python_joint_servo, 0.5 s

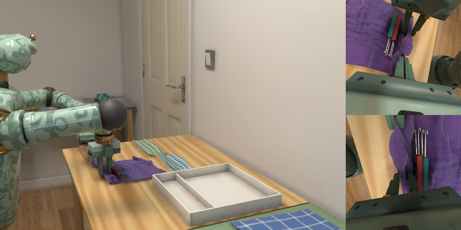R joints 116 17 -106 107 -109 84 -37, 465 -12 22, -1 7 -100, 98 19 0, 22. L joints 102 56 -97 124 -95 53 -36, 457 97 43, 2 -64 -77, -99 -11 6, 2. Torso joints 169. Base. Camera 189 -1307 521, 39 90 -21, 92 -40 -1
right.servo_j([2.024, 0.290, -1.849, 1.866, -1.908, 1.468, -0.647])
right.gripper.move(0.022)
left.servo_j([1.788, 0.980, -1.693, 2.168, -1.661, 0.929, -0.626])
left.gripper.move(0.002)
torso.move(0.169)
base.move(0.000, 0.000, 0.000)

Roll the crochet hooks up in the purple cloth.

right.servo_j([2.023, 0.290, -1.849, 1.863, -1.907, 1.468, -0.650])
right.gripper.move(0.013)
left.gripper.move(0.004)
